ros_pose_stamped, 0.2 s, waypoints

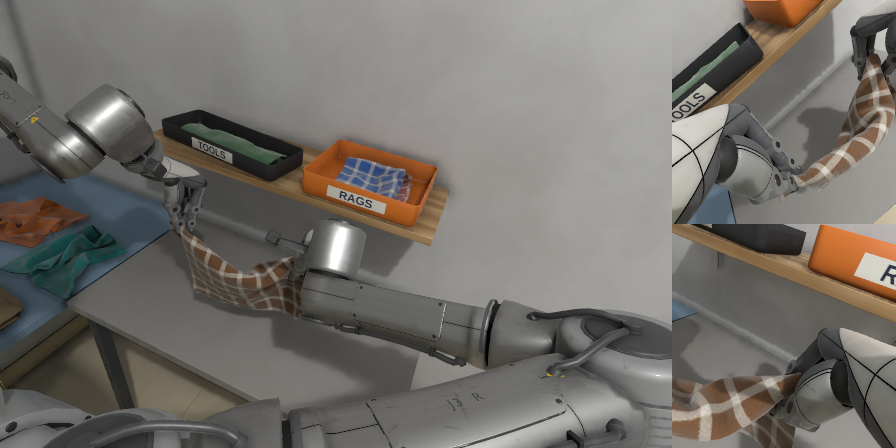R 568 -124 240, 0 35 -94, 98 19 7, 0, tips 17 43 134, 25 55 136, 6 51 135, -11 51 132. L 500 78 316, -12 1 -99, -98 16 12, 0, tips 17 -43 135, 27 -52 135, 7 -54 137, -12 -51 132. Base. Camera 62 -352 752, 78 25 -57, 38 -91 13
right_pose: {position: {x: 0.5681, y: -0.1244, z: 0.2401}, orientation: {x: -0.624, y: -0.762, z: -0.136, w: 0.112}}
right_gripper: {position: 0.0000}
right_thumb: {thumb_x: 0.0172, thumb_y: 0.0426, thumb_z: 0.1344}
right_index: {index_x: 0.0246, index_y: 0.0546, index_z: 0.1358}
right_middle: {middle_x: 0.0061, middle_y: 0.0514, middle_z: 0.1352}
right_ring: {ring_x: -0.0113, ring_y: 0.0511, ring_z: 0.1317}
left_pose: {position: {x: 0.5002, y: 0.0782, z: 0.3159}, orientation: {x: 0.648, y: -0.759, z: -0.043, w: 0.044}}
left_gripper: {position: 0.0000}
left_thumb: {thumb_x: 0.0173, thumb_y: -0.0434, thumb_z: 0.1350}
left_index: {index_x: 0.0273, index_y: -0.0521, index_z: 0.1351}
left_middle: {middle_x: 0.0074, middle_y: -0.0539, middle_z: 0.1367}
left_ring: {ring_x: -0.0115, ring_y: -0.0509, ring_z: 0.1316}
base: {forward: 0.0000, left: 0.0000, turn_left: 0.000}

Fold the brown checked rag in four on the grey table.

right_pose: {position: {x: 0.5731, y: -0.1312, z: 0.2568}, orientation: {x: -0.596, y: -0.800, z: -0.065, w: 0.033}}
right_thumb: {thumb_x: 0.0198, thumb_y: 0.0641, thumb_z: 0.1252}
right_index: {index_x: 0.0214, index_y: 0.0403, index_z: 0.1296}
right_middle: {middle_x: 0.0057, middle_y: 0.0449, middle_z: 0.1315}
left_pose: {position: {x: 0.4930, y: 0.0836, z: 0.2896}, orientation: {x: 0.729, y: -0.682, z: -0.052, w: 0.042}}
left_thumb: {thumb_x: 0.0200, thumb_y: -0.0678, thumb_z: 0.1254}
left_index: {index_x: 0.0215, index_y: -0.0399, index_z: 0.1293}
left_middle: {middle_x: 0.0055, middle_y: -0.0439, middle_z: 0.1319}
base: {forward: 0.0000, left: 0.0004, turn_left: 0.001}
